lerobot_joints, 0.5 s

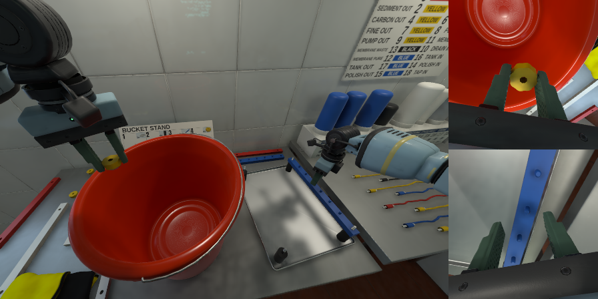R joints 106 48 -97 72 -90 78 -17, 578 -386 124, -1 1 -100, 65 -76 -1, 50. L joints 137 52 -86 116 115 -104 105, 394 229 406, 0 0 -100, -60 80 0, 31. Torso joints 444. Base. Head 0 40. Camera 177 0 617, 77 0 -64, 0 -100 0
{"right_j1.pos": 105.7, "right_j2.pos": 48.4, "right_j3.pos": -96.9, "right_j4.pos": 71.8, "right_j5.pos": -90.0, "right_j6.pos": 77.8, "right_j7.pos": -17.2, "right_grip.pos": 45, "left_j1.pos": 137.1, "left_j2.pos": 51.5, "left_j3.pos": -85.9, "left_j4.pos": 116.4, "left_j5.pos": 114.8, "left_j6.pos": -103.6, "left_j7.pos": 105.1, "left_grip.pos": 28, "t1.pos": 444.4, "forward.pos": 0.0, "left.pos": 0.0, "turn_left.pos": 0.0, "pan.pos": 0.1, "tilt.pos": 39.9}

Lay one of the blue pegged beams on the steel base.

{"right_j1.pos": 108.5, "right_j2.pos": 46.3, "right_j3.pos": -97.8, "right_j4.pos": 69.7, "right_j5.pos": -88.4, "right_j6.pos": 79.7, "right_j7.pos": -38.9, "right_grip.pos": 45, "left_j1.pos": 137.2, "left_j2.pos": 51.5, "left_j3.pos": -85.8, "left_j4.pos": 116.3, "left_j5.pos": 114.9, "left_j6.pos": -103.7, "left_j7.pos": 105.1, "left_grip.pos": 19, "t1.pos": 443.7, "forward.pos": 0.0, "left.pos": 0.2, "turn_left.pos": 0.0, "pan.pos": 0.1, "tilt.pos": 39.9}
